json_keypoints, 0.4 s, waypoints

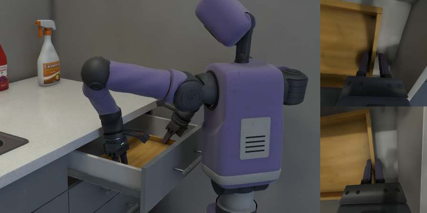R 381 101 793, 35 36 -86, 72 -70 0, 8. L 180 307 791, -17 -18 -97, -72 70 0, 25. Camera -925 551 1355, 91 -29 -30, -29 -95 4
{"right": {"points": [339.1, 57.6, 896.8, 371.4, 110.7, 793.2, 391.3, 91.3, 793.3]}, "left": {"points": [200.8, 328.9, 907.4, 164.2, 322.8, 791.2, 196.2, 291.6, 791.3]}}

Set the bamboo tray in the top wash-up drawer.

{"right": {"points": [339.3, 57.5, 897.5, 365.2, 115.8, 793.4, 397.4, 84.6, 793.6]}, "left": {"points": [201.7, 329.1, 908.4, 164.7, 322.7, 792.2, 196.6, 291.4, 792.4]}}
